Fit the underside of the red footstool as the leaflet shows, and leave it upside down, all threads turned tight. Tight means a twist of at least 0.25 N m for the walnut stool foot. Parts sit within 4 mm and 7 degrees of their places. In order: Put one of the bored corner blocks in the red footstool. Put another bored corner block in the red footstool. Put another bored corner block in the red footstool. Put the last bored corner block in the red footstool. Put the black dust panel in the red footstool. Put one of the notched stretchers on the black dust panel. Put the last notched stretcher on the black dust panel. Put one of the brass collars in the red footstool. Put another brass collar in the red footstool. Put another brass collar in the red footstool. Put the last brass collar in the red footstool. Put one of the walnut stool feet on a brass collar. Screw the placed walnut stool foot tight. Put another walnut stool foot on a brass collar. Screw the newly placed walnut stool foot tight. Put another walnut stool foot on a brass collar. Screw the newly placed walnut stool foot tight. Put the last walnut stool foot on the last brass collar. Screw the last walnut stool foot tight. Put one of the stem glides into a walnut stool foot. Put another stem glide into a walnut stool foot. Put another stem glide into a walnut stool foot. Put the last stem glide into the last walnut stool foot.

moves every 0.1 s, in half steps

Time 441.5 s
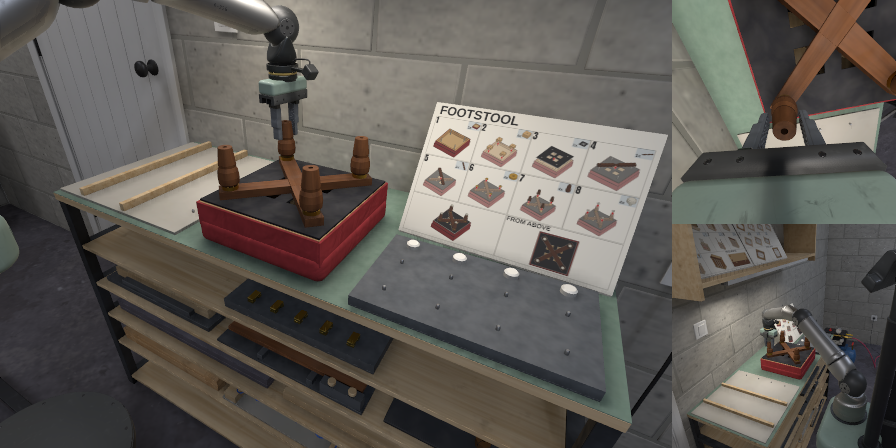C530 R467568476500600500449500414043e390490431

R500500500500398500500
R500500500498396499500
R500500500498396499500
R500500500499398502500
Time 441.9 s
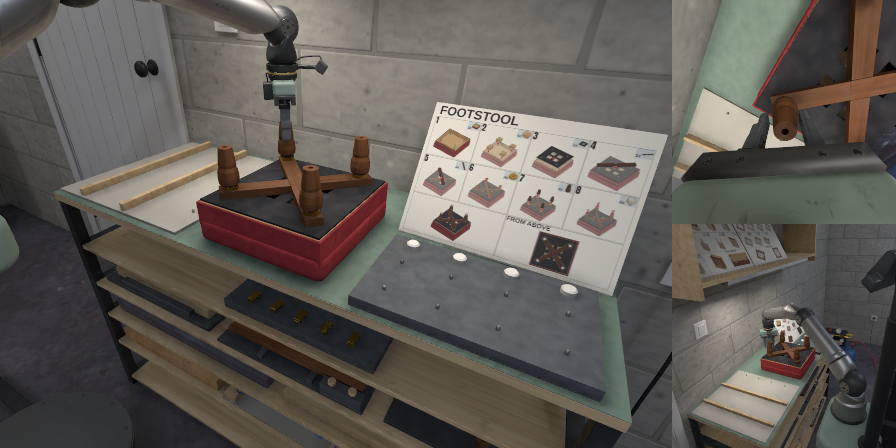C530 R467568476501600500526499403043e392490428

R500500500499398502500
R500502500500396500500
R498500499500396500500e515504476
R500500500500398500500
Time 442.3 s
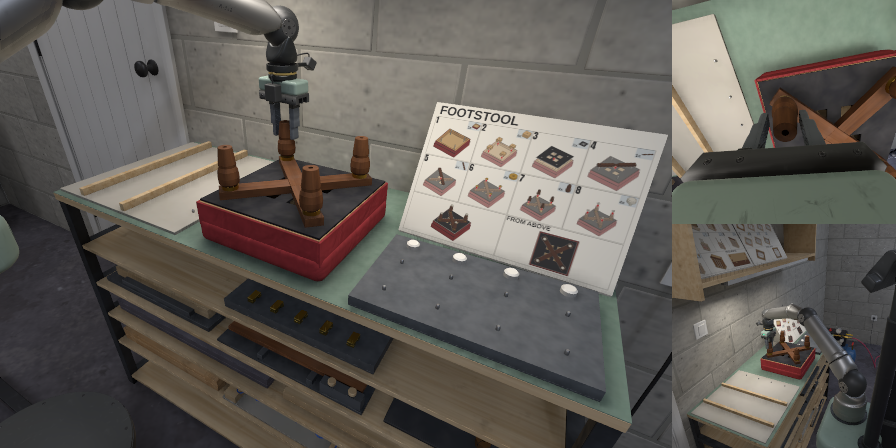C530 R466569476500600500587500451043e395491424

R501500498500398500500
R500500500500398500500
R500500500500398500500
R500500500500396500500
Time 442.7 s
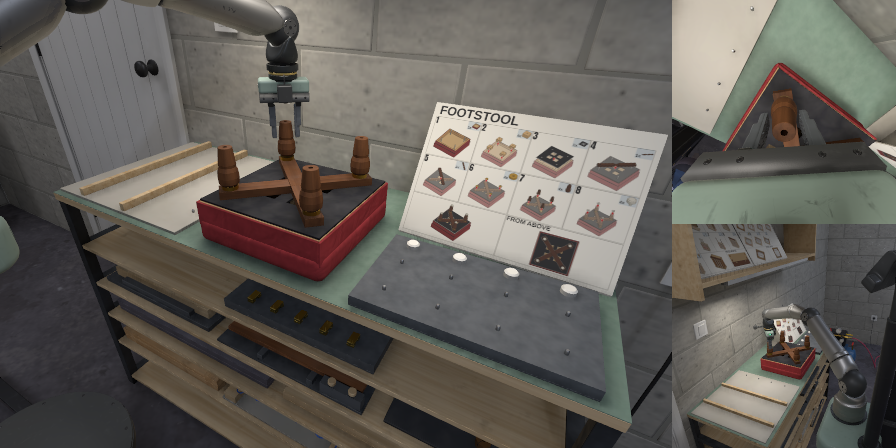C530 R467569476500600500596500528043e397492420

R500500500500396500500
R500500500500398500500
R500500500500398500500
R500500500500396500500
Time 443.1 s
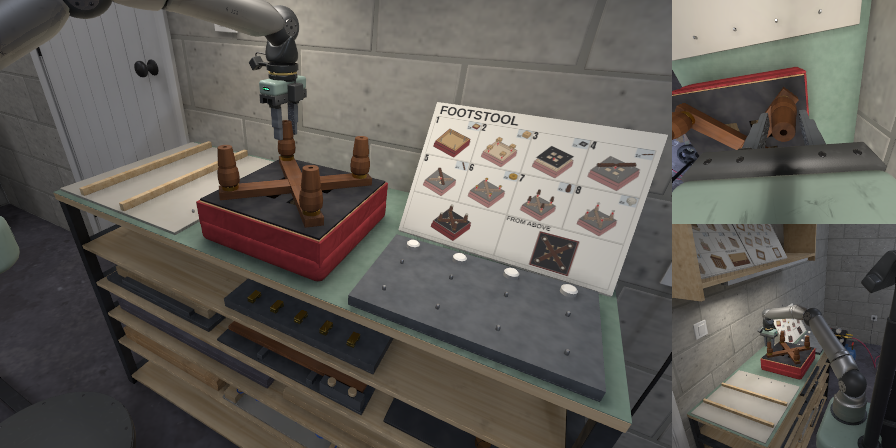C530 R466568475500600500546500589043e400493417

R500500500500410500500
R500502500500438500500
R500502500500464500500
R500502500500484500500
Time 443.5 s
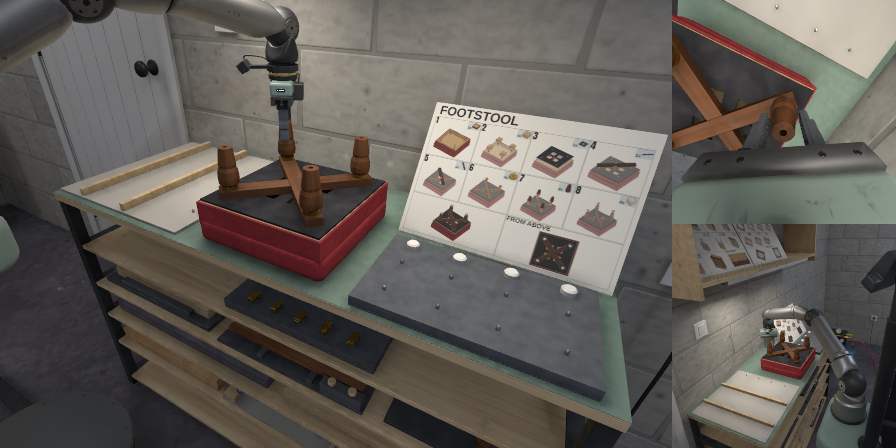C530 R466569476500600500497500600043e401494415

R500500500
hold
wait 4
R500502500
hold
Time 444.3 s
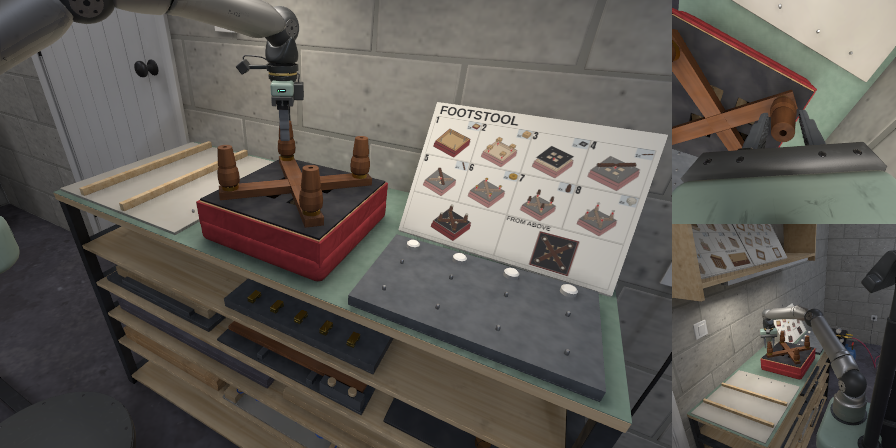C530 R466569476500600500495500600043e401495415

hold
hold
R500500500500500500460
R500500500500500500460
R501500503500500500466
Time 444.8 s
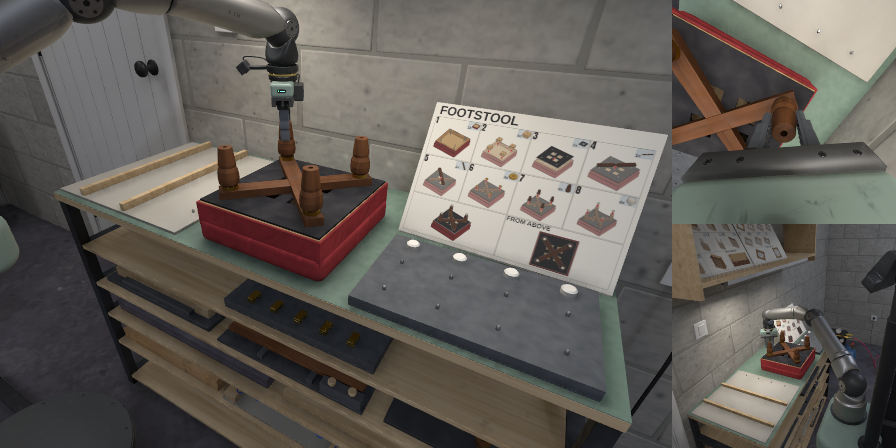C530 R467569475500600500495500600033e401495415

hold
R501500503500514500500
R501500503500540500500
R501500503500568500500
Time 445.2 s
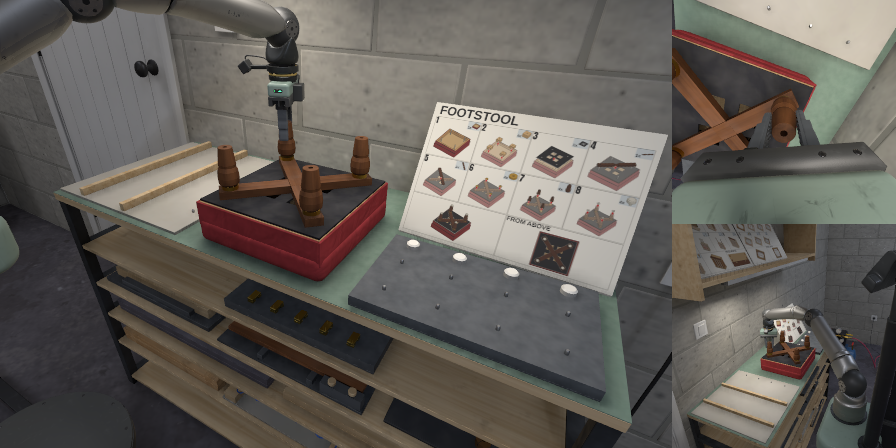C530 R467569475500600500516500599033e401494415

R501500503500588500500
R501500503500600500500
R501500503501604498500e493492510
R499500502501604498500
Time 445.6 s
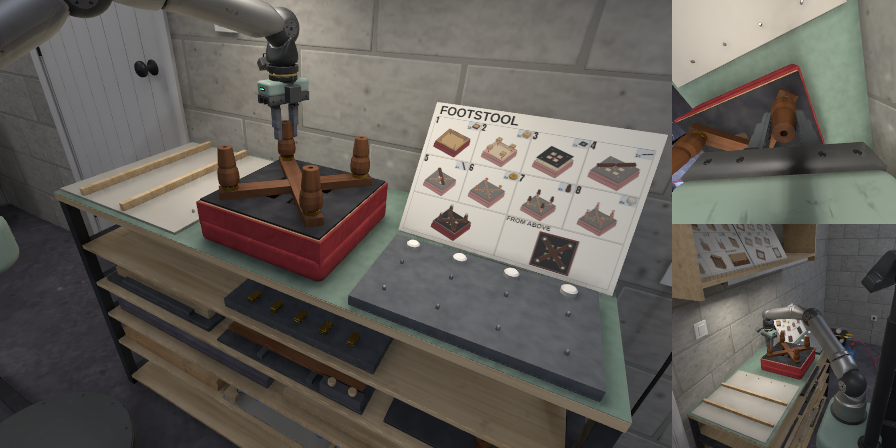C530 R467569475500600500580500560033e399493418

R500500500500606500500
R500500500500604500500
R499500502500602500500
R499498502500602500500
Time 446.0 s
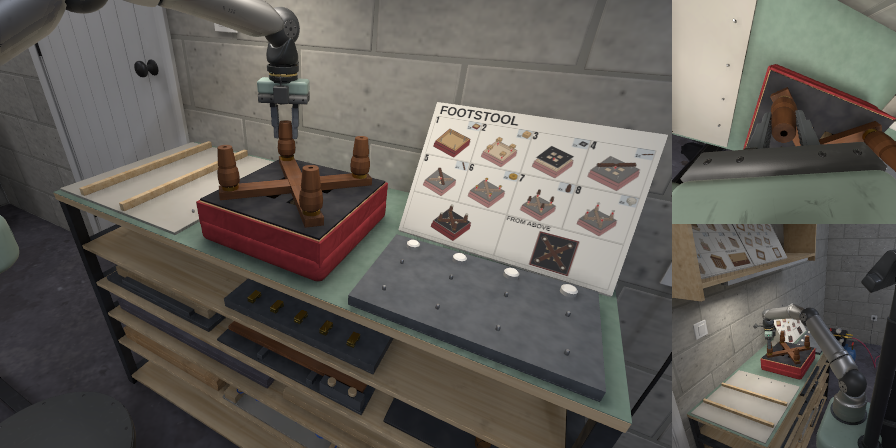C530 R467569475500600500599500484033e397491421

R499498502500602500500
R500498500500604500500
R500498500500604500500
R499498502498602499500
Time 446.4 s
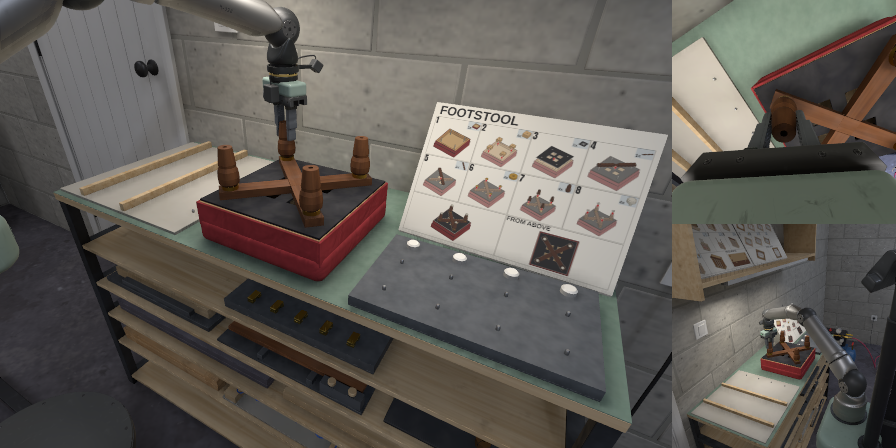C530 R467569475500600500557500418033e394490425

R499498502498604499500
R499498502500604500500
R499498502498602499500
R499498502498602499500
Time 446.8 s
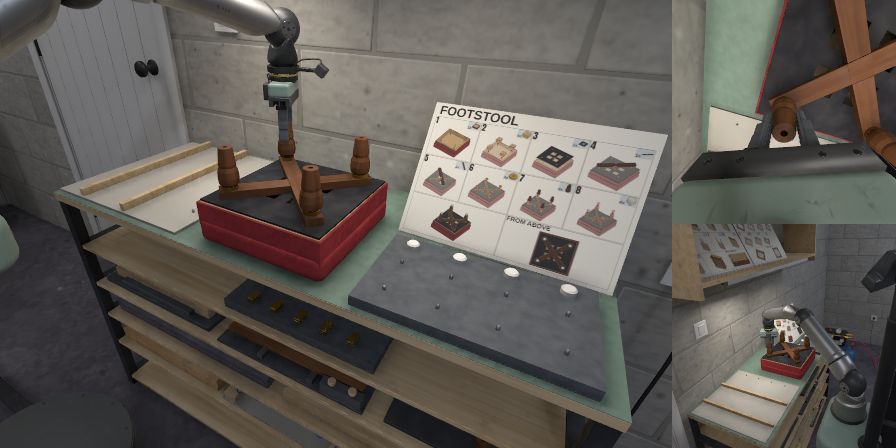C530 R467569475500600500481500402033e391490429

R499498502500602500500
R499498502500602500500
R499498502498604499500
R499498502498604499500e491502514
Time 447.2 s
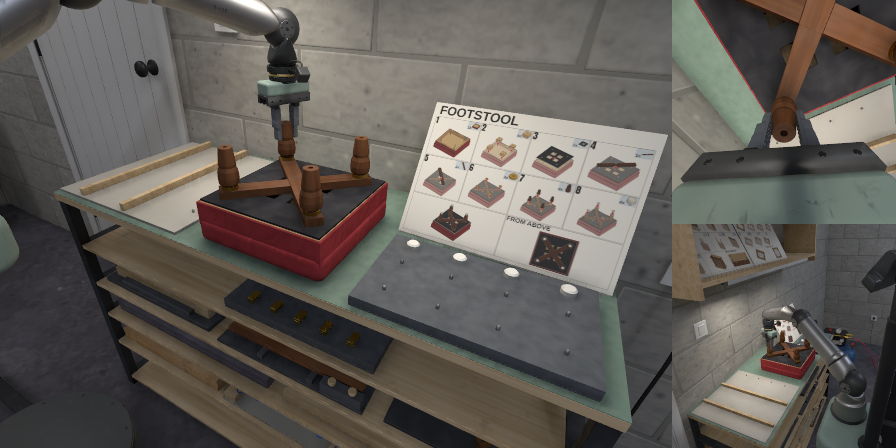C530 R467569475500600500416500445033e389490434

R499498502500602500500
R499498502500602500500
R499498502500604500500
R499498502500594500500
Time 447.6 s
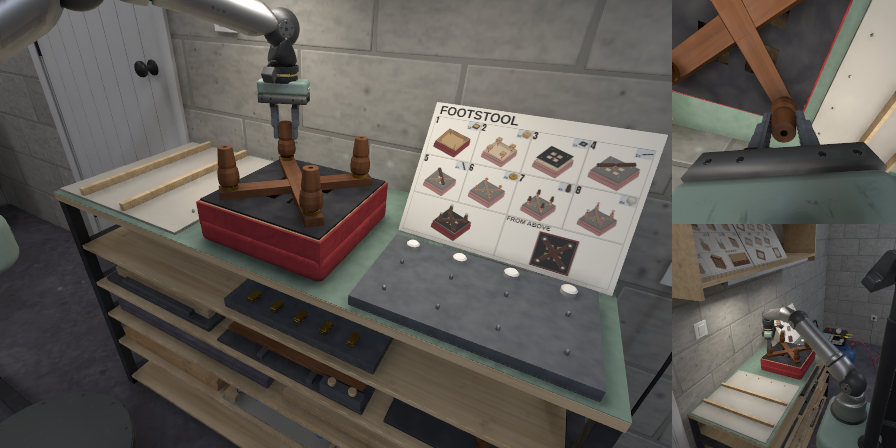C530 R467569475500600499402500521033e387491437

R501498503501574498500
R501498503501550498500
R501498503500524500500
hold
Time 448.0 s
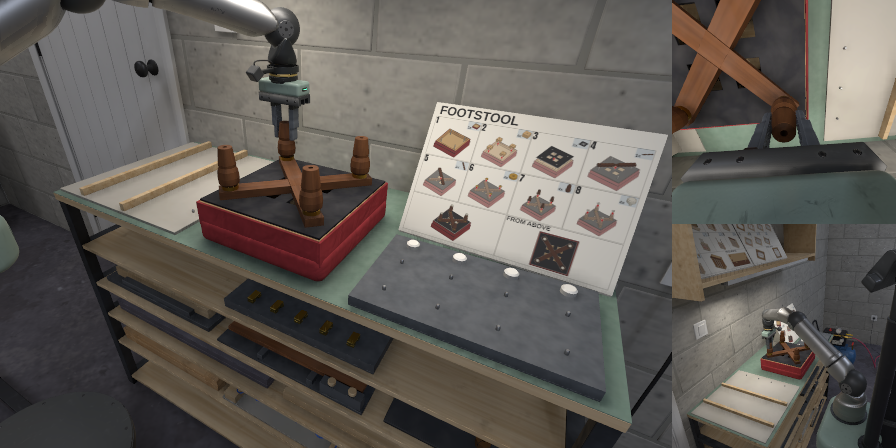C530 R467569475500600499414500550033e386492439

hold
R501498503501498498510
hold
R500500500500494500500
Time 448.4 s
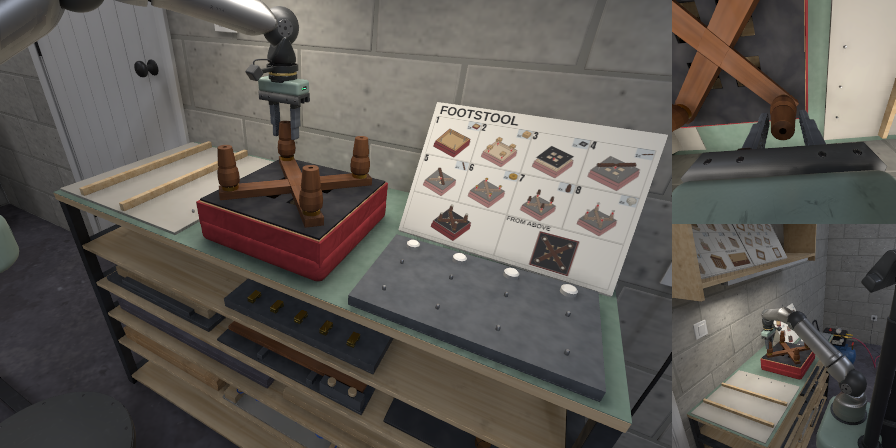C530 R467569476501600500413501549043e386492439

R501502498500466500500
R501502498500432500500
R498500499499410502500
R500500500499400502500
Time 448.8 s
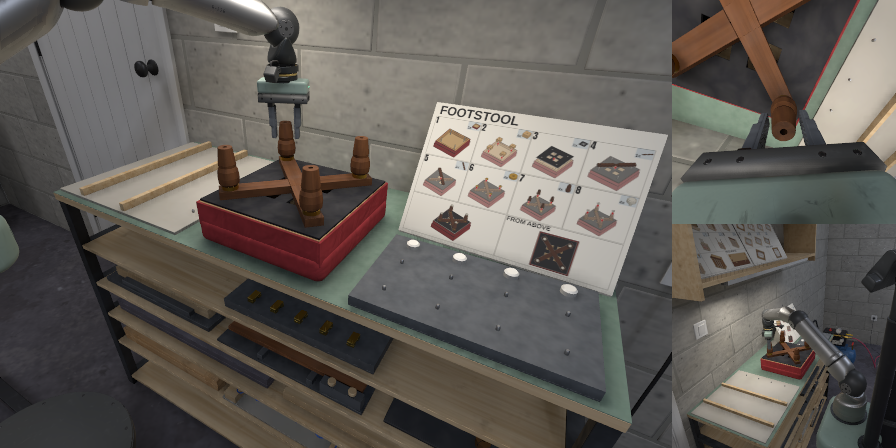C530 R467569476500600500400500506043e387491437

R500500500500398500500
R501500498500398500500
R500498500500398500500
R500498500500398500500
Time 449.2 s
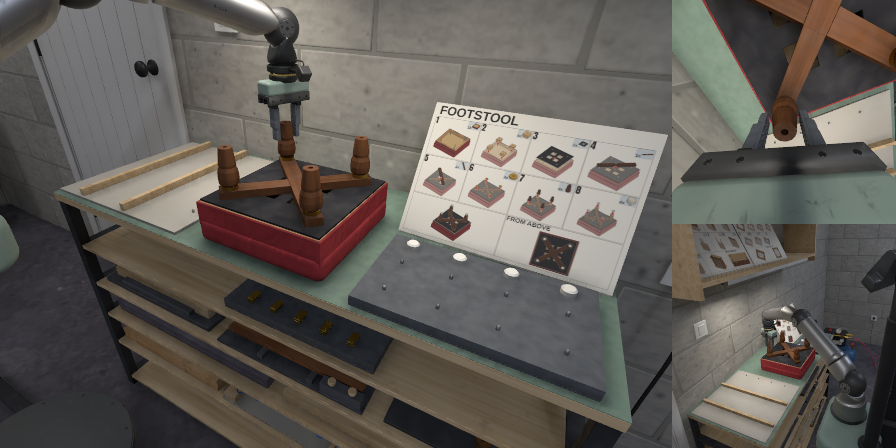C530 R467569476501600500432500426043e389490433

R500500500500396500500
R500502500499396502500
R500500500499398502500
R500500500500398500500
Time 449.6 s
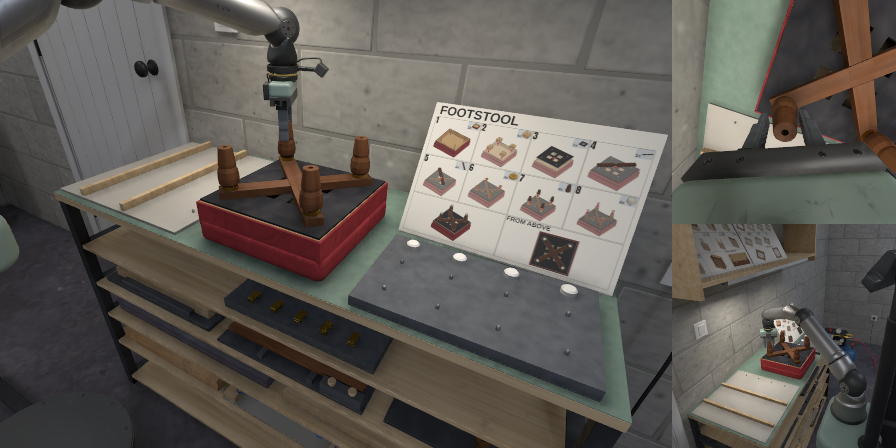C530 R467569476500600500506500400043e391490429

R500500500500398500500
R500500500500398500500
R500500500500396500500e515504476
R500500500499396502500
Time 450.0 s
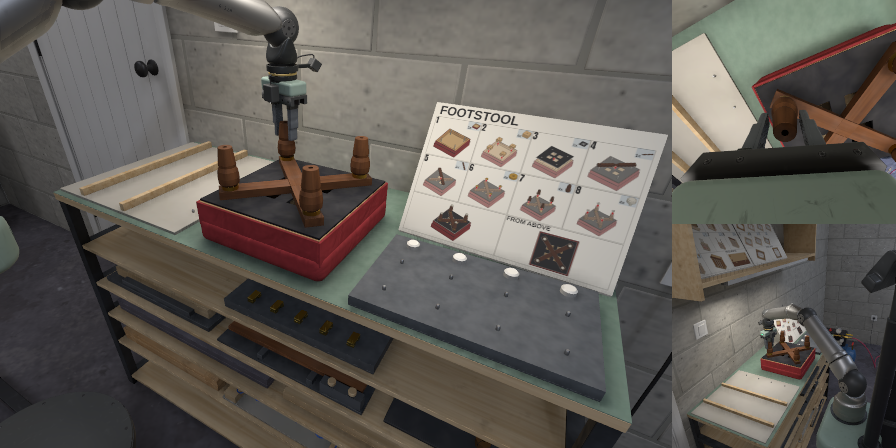C530 R467569476500600500576500435043e394490425

R500500500499398502500
R500500500500398500500
R500500500500396500500
R500500500500396500500
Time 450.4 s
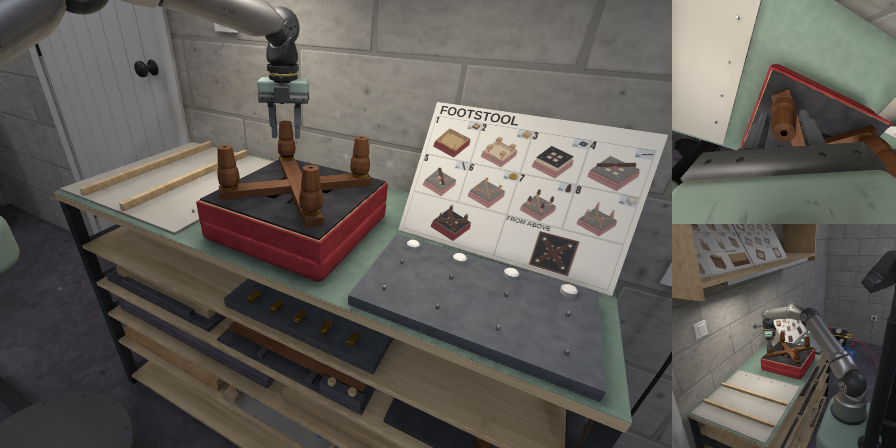C530 R467569476500600500600500509043e397492421

R500500500500398500500
R500500500500398500500
R500502500500398500500
R500500500500398500500
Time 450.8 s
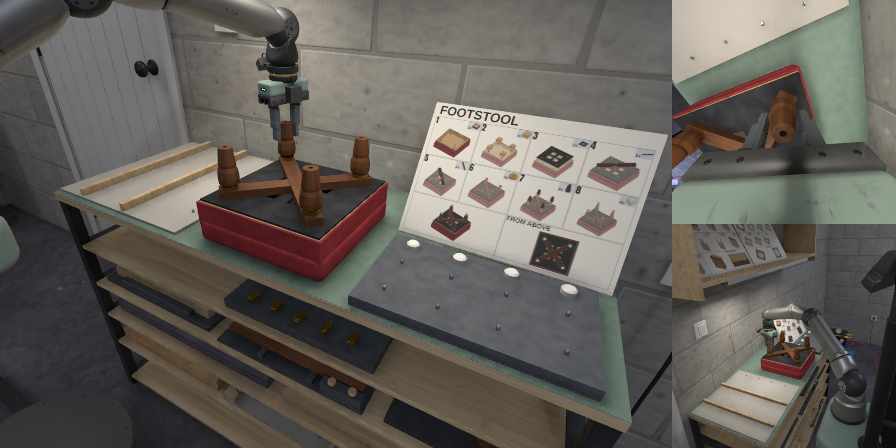C530 R467569476500600500563500577043e399493418

R500498500500398500500
R500500500500400500500
R501502498500422500500
R500502500500450500500
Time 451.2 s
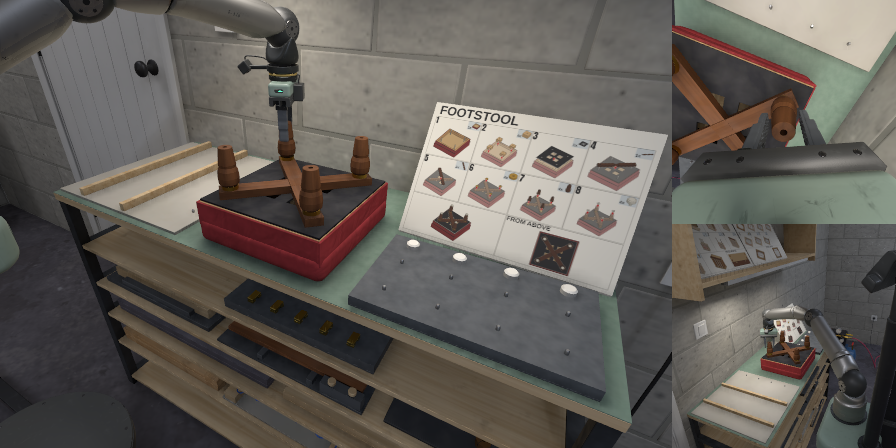C530 R467569475500600500503500600043e401494415

R499502502500474500500
hold
hold
R500500500500500500460
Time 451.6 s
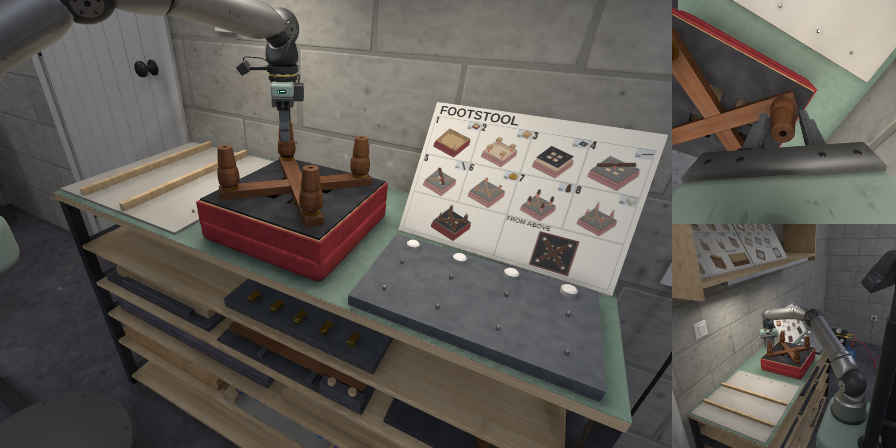C530 R467569476500600500495500600042e401495415

R500500500500500500460
R501500503500500500466
hold
R501500503500504500500
R501500503500528500500
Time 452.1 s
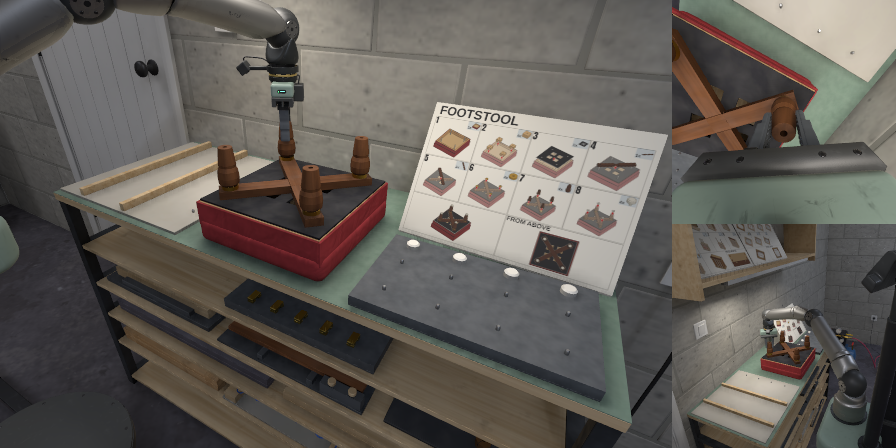C530 R467569475500600499496501600033e401495415

R501500503500554500500
R501500503501578498500e496494505
R501500503501596498500
R501500503500604500500
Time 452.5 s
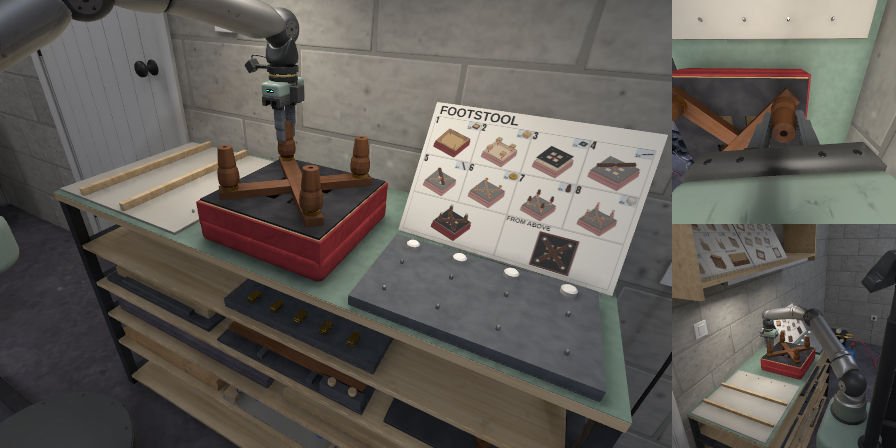C530 R467569475500600499541501591033e400494417

R499500502501604498500
R499498502501604498500
R499498502501604498500
R499498502501604498500
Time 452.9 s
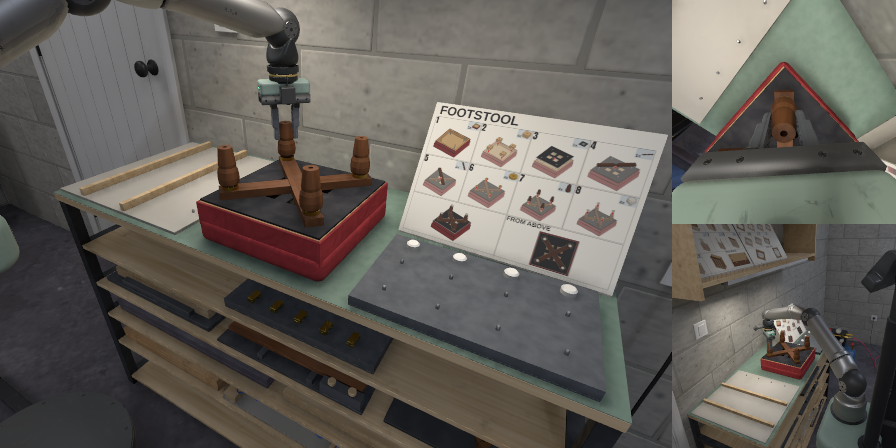C530 R467569475500600499597500524033e398492420

R500498500501604498500
R500498500501602498500
R499498502501602498500
R499498502498604499500
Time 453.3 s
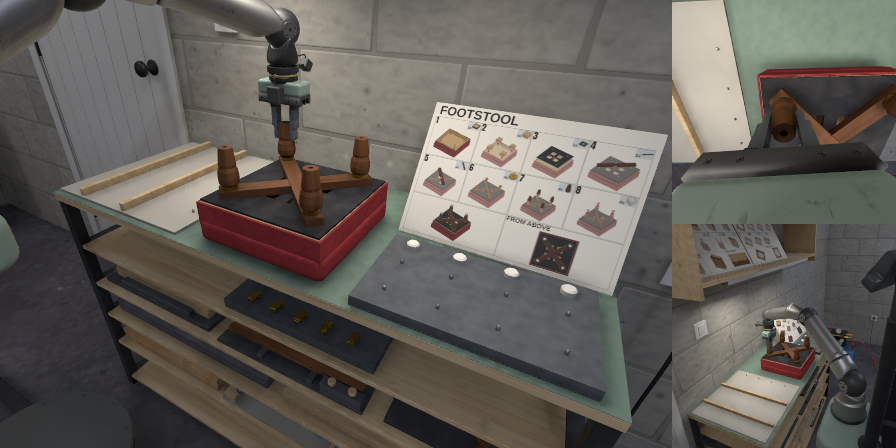C530 R467569475500600500585500447033e395491424

R499498502498604499500
R499498502499602497500
R499498502499602497500
R499498502498604499500
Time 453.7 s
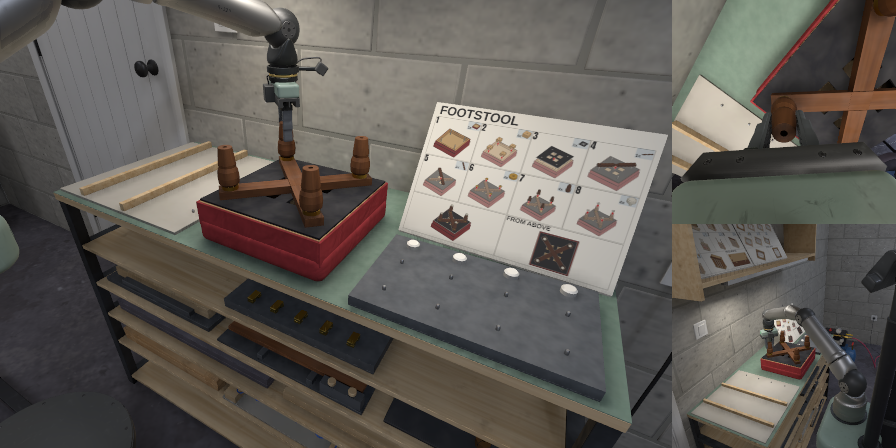C530 R467570475500600500521500402033e392490428

R499498502500604500500
R499498502500602500500e492500512
R499498502500602500500
R499498502500602500500
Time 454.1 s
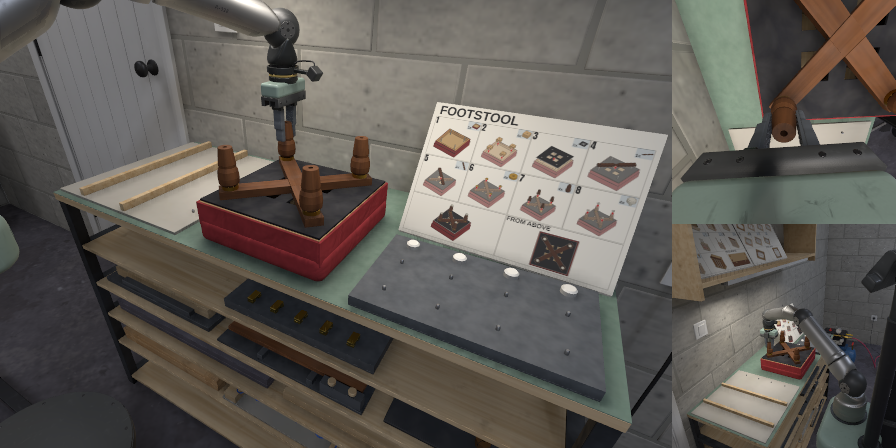C530 R467570475500600500445500417033e390490431

R499498502500604500500
R499498502500604500500
R499498502500602500500
R499498502500602500500
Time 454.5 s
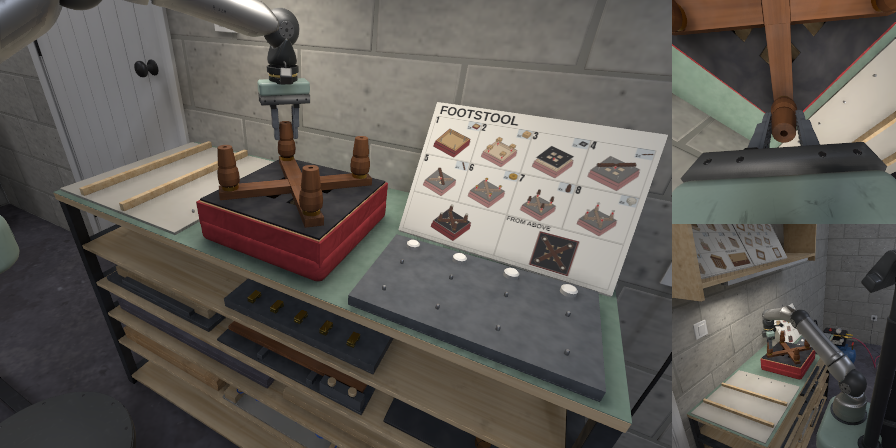C530 R467570475500600500402500482033e388491435

R499498502500602500500
R499498502500586500500
R501498503500564500500
R501498503500536500500
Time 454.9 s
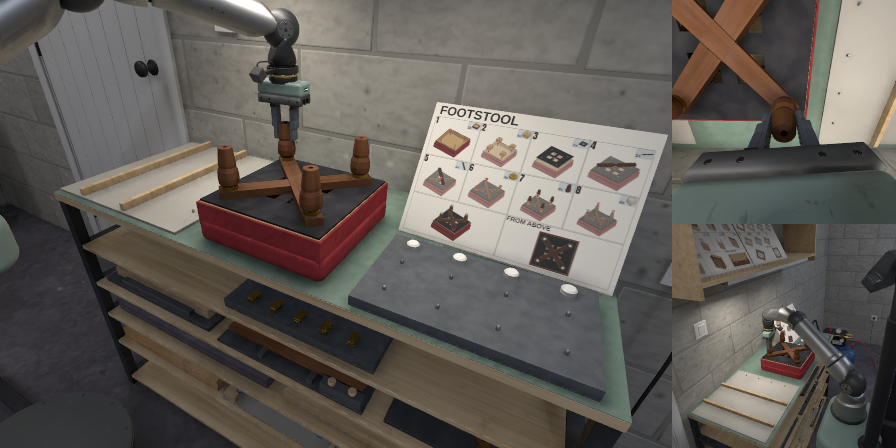C530 R467570475500600500411500545033e386492439

hold
hold
R501498503500500500510
hold
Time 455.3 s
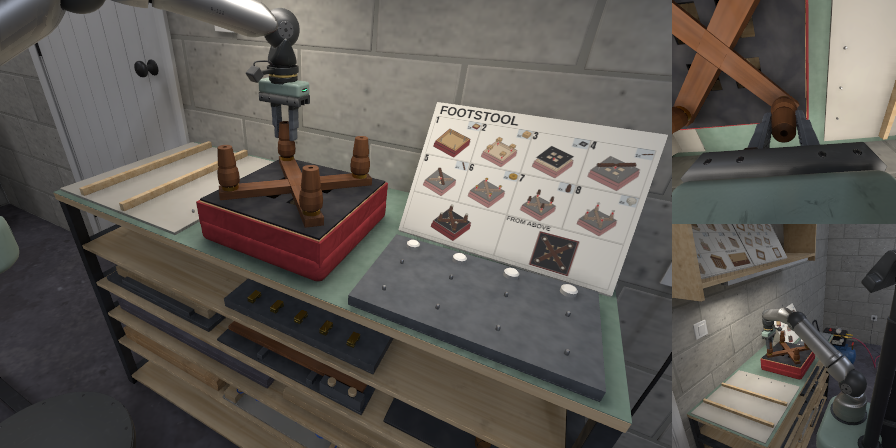C530 R467569475500600500414500550043e386492439

R500498500500498500500
hold
R500500500500496500500
R500502500500466500500
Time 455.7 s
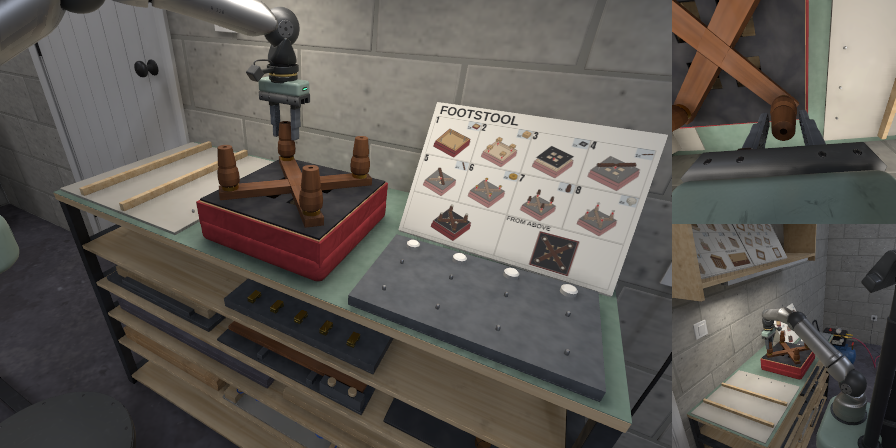C530 R467569476500600500413500549043e386492439

R500502500500432500500
R501500498500410500500
R500500500500400500500
R500500500500398500500
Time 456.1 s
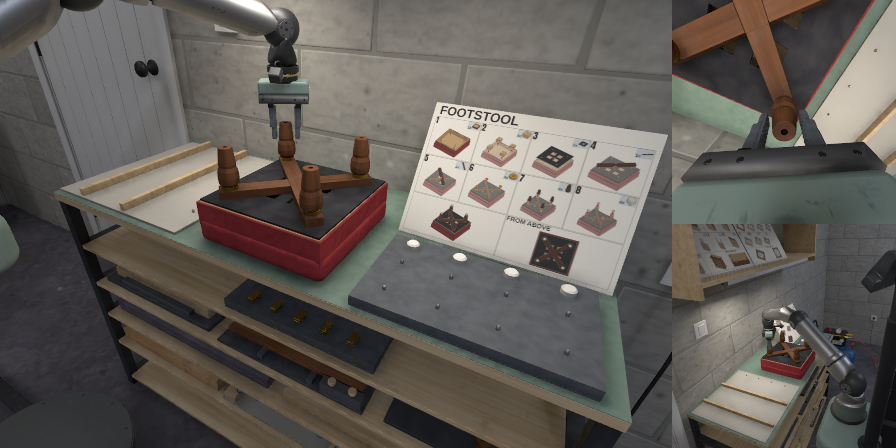C530 R467569476500600500401500487043e387491436

R500500500500398500500
R500498500500398500500
R501498498500398500500
R500500500499396502500
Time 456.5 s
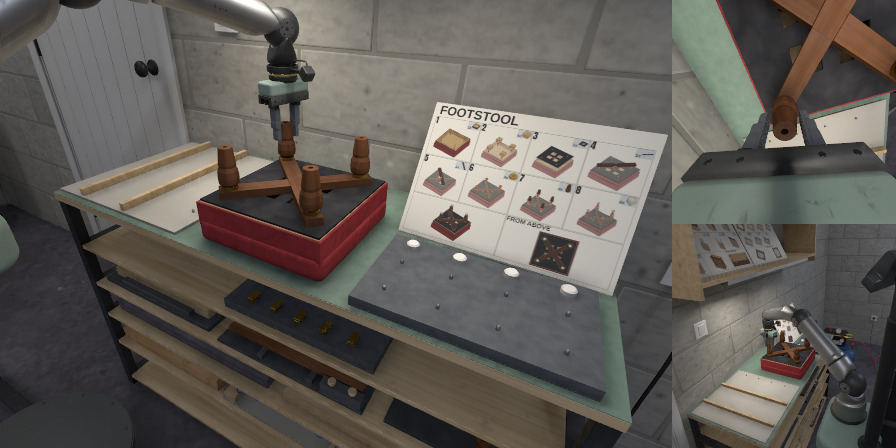C530 R467569476500600500440500420043e390490432

R500502500499396502500
R500502500500398500500e513498477
R499498497500398500500
R500498500500398500500
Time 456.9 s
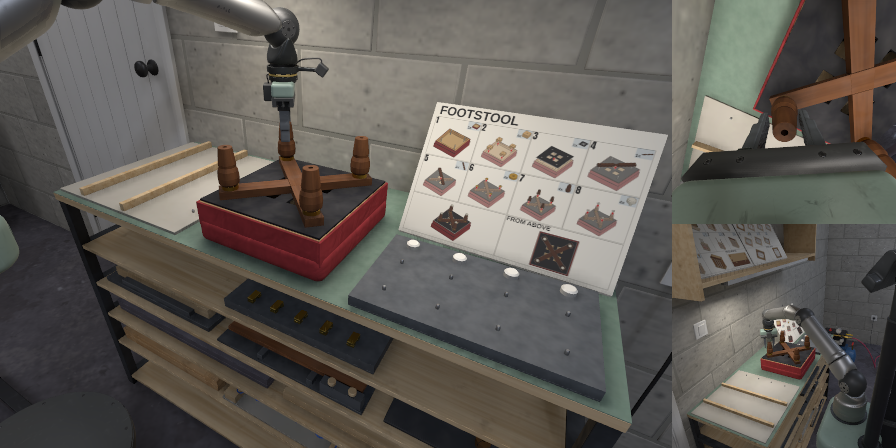C530 R467569475500600500516500401043e392490428

R499500502500396500500
R500500500500396500500
R501500498500398500500
R500502500500398500500
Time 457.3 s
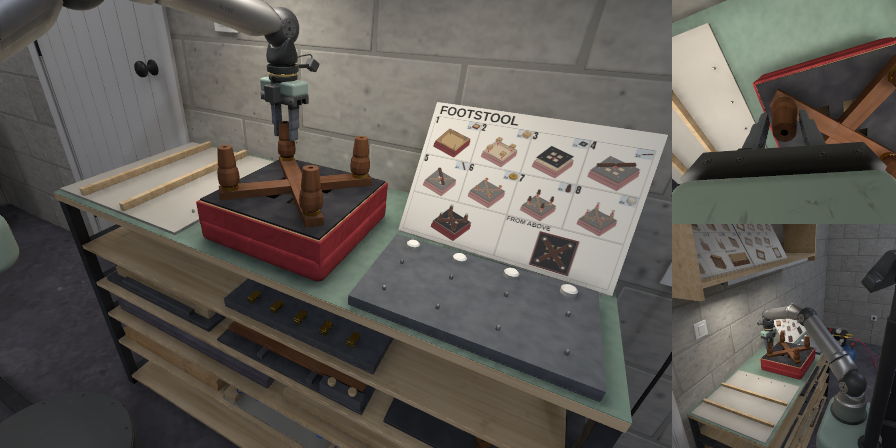C530 R467569476500600500582500443043e395490424

R500500500500398500500
R500500500500398500500
R500500500500398500500
R500500500500396500500
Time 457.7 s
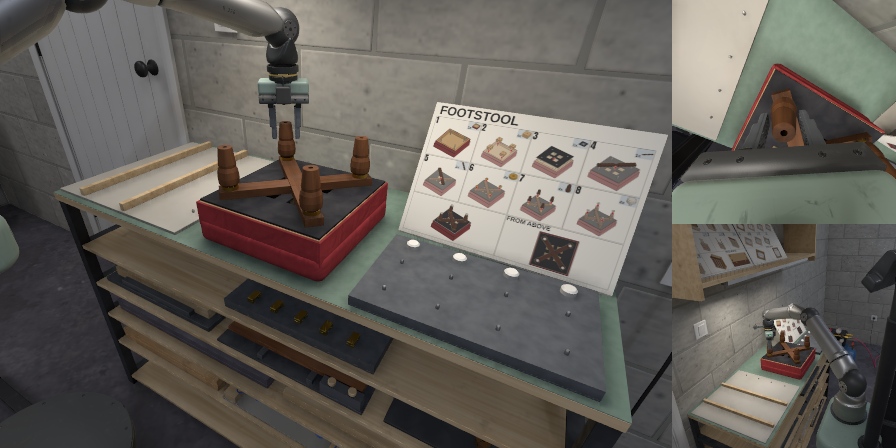C530 R467569476500600500598500519043e397491421

R500500500498396499500
R500500500498398499500e516510481
R500500500500398500500
R501500498500398500500
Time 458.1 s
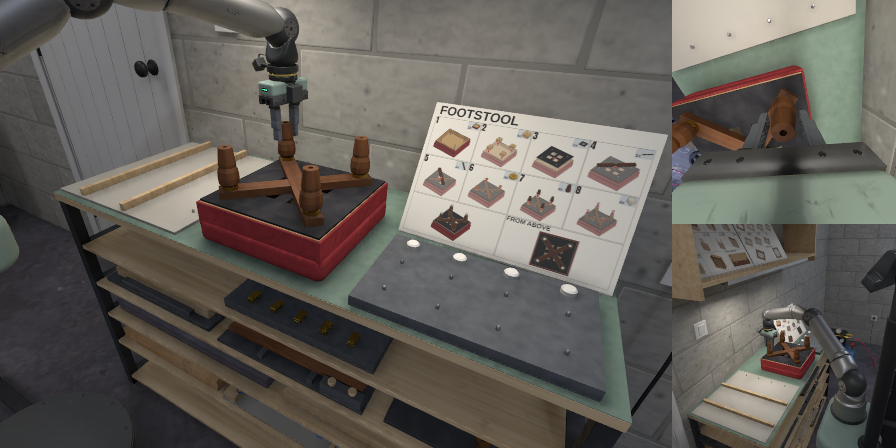C530 R467569475501600500555500584043e400493417

R499502502499400502500
R499502502499422502500
R500502500500450500500
R499500497500476500500
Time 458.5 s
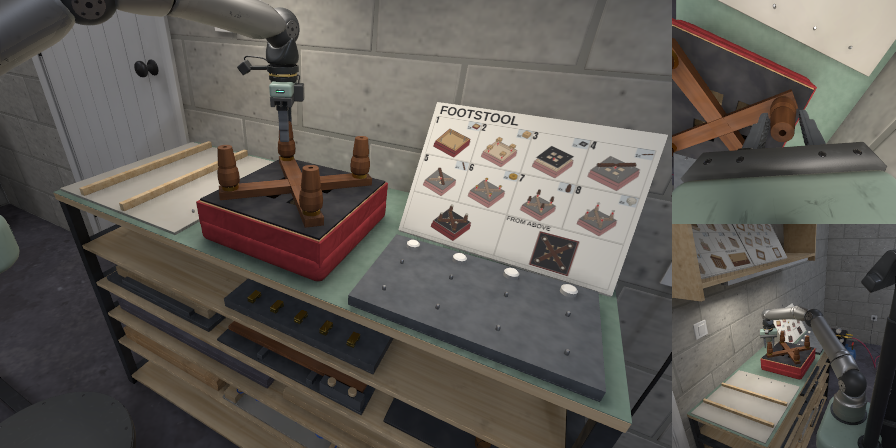C530 R467569476500600499498501600043e402495415

hold
hold
hold
R501500503500500500460
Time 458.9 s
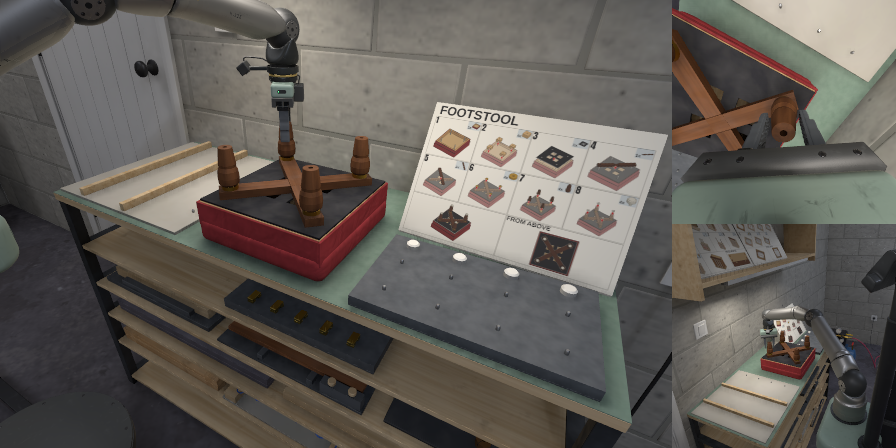C530 R467570475500600499496501600040e402495414

R501500503500500500460
R499500502503500499490
R499500502503500499490
R499500502500512500490
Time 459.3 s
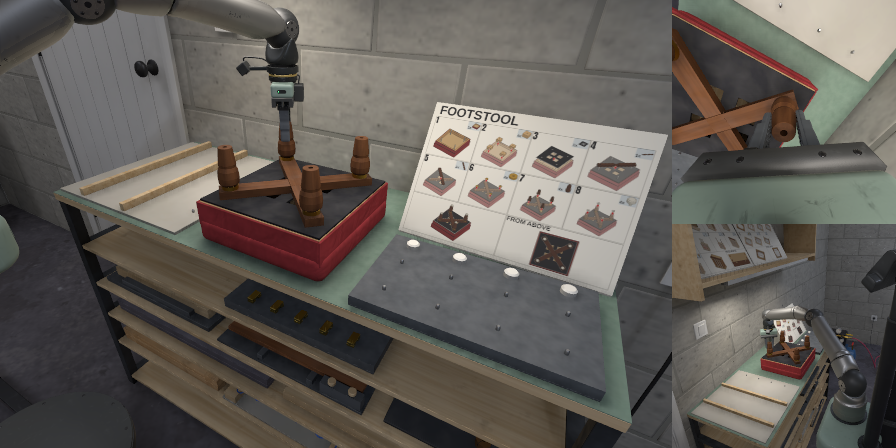C530 R467570475500600499497501600033e402495414

R499500502500540500500
R499500502502568501500
R499500502500588500500
R499500502500600500500
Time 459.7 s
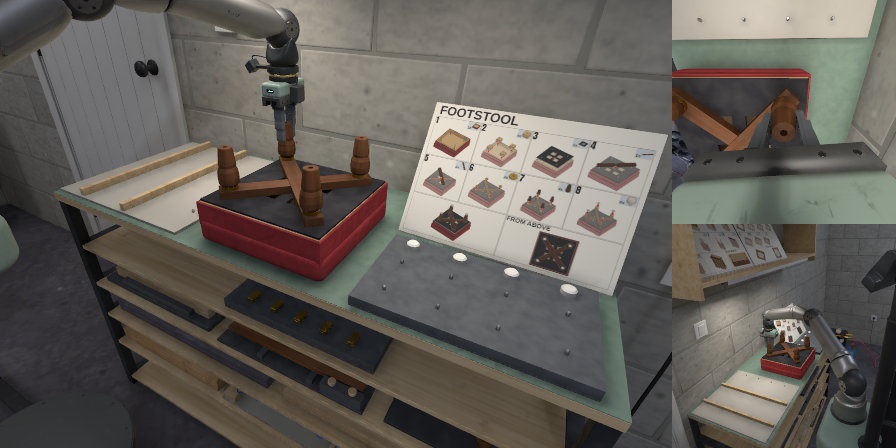C530 R467570475500600499551501586033e400494417

R499500502501604498500
R499500502501602498500
R499500502501602498500
R499500502501604498500
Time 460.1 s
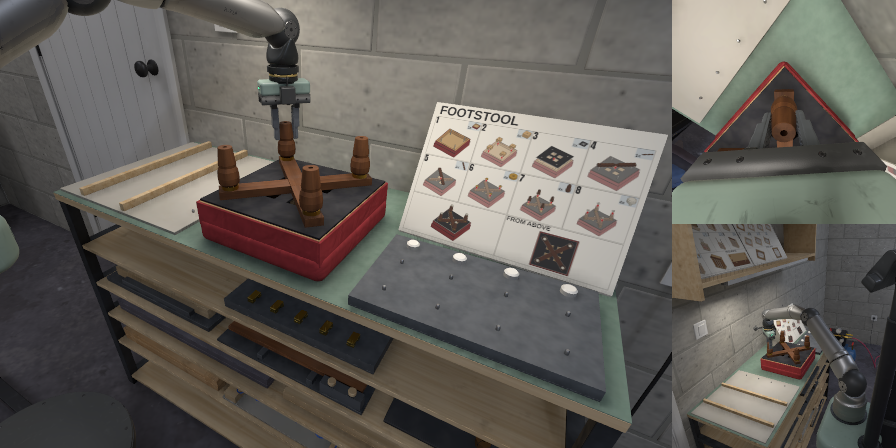C530 R467570475500600499597500524033e398492420

R499500502501604498500
R499500502501602498500
R499500502501602498500
R499500502501604498500e490494511
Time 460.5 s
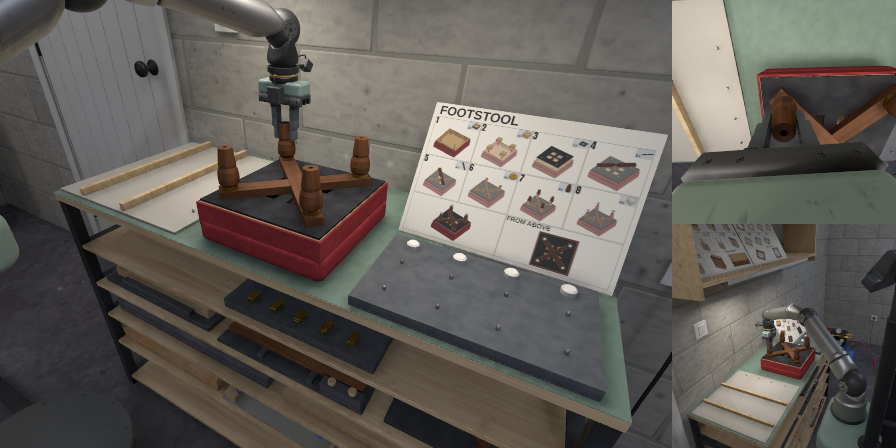C530 R467570475499600500585500447033e395491424

R499500502501604498500
R499500502499604497500
R499500502499602497500
R501500503499602497500
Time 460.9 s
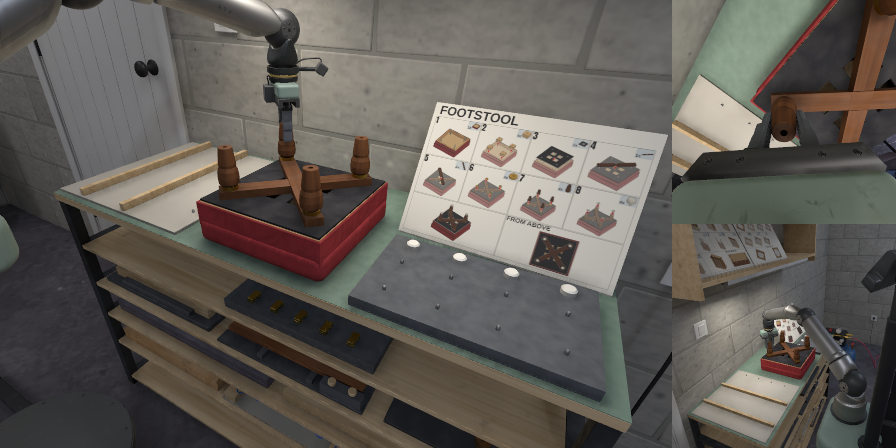C530 R467570475500600500521500402033e393490427

R499500502498604499500
R499500502498604499500
R499500502498602499500
R499500502498602499500
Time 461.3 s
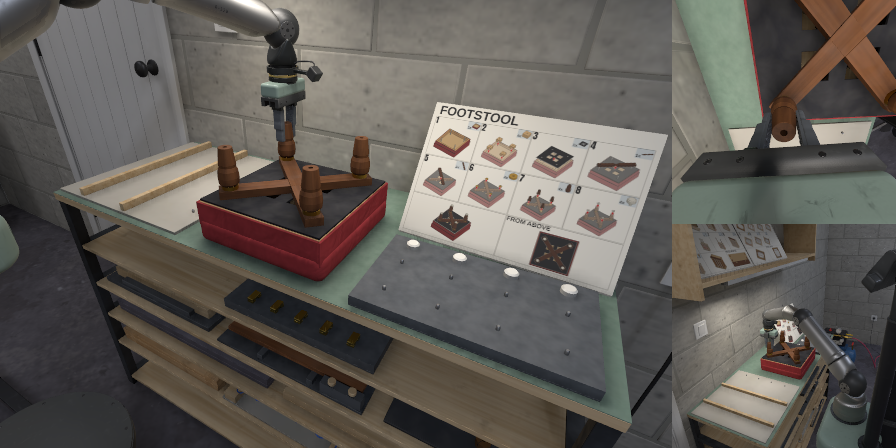C530 R467570475500600500453500412033e390490431

R499500502498604499500
R499500502500604500500
R499500502500602500500
R499498502500602500500
